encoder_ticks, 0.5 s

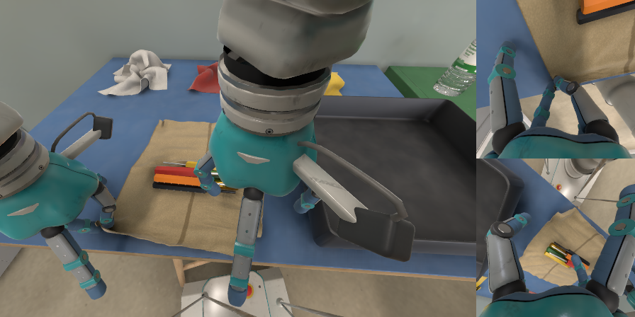R joints 67 24 -83 124 66 -91 43, 245 -45 81, -1 0 -100, 36 93 -1, 90, tips 0 -54 123, 96 0 108, 0 49 123, -96 0 109. L joints 60 47 -92 129 -123 76 26, 265 168 23, -1 0 -100, 28 -96 0, 0, tips 0 6 126, 76 0 122, 0 -7 128, -84 0 118. Torso joints 492. Base. Head -9 52. Camera 151 -11 278, 61 -9 -79, -15 -99 0
2806,2319,1109,3454,2795,1015,2535,90,0,-54,123,96,0,108,0,49,123,-96,0,109,2736,2582,1003,3519,644,2918,2340,0,0,6,126,76,0,122,0,-7,128,-84,0,118,492,0,0,2048,1950,2636

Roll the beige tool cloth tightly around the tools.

2766,2286,1095,3455,2746,992,2689,55,0,-39,123,96,0,108,0,27,124,-96,0,109,2736,2582,1003,3519,644,2918,2340,0,0,-15,113,76,0,122,0,23,109,-84,0,118,492,0,0,2048,1950,2636
